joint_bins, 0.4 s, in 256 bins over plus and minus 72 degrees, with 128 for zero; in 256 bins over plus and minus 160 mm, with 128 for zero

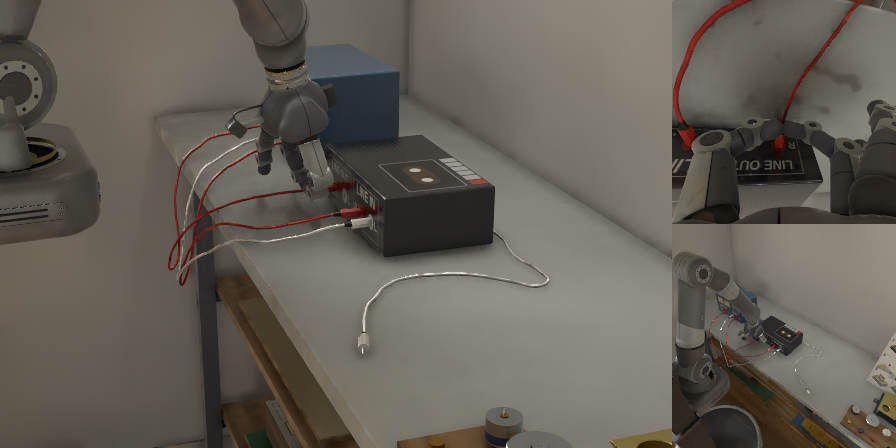R joints -13 14 -11 134 18 25 -118, 487 52 34, 20 11 -97, -6 99 10, 0, tips 0 -14 158, 30 112 167, 0 8 160, -30 112 167. Torso joints 715. Base. Camera -21 -1443 571, 32 88 -35, 94 -35 -1

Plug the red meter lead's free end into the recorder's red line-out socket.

128 129 128 127 128 128 128 23 128 120 129 128 137 121 128 142 131 128 139 119 128 128 128 128
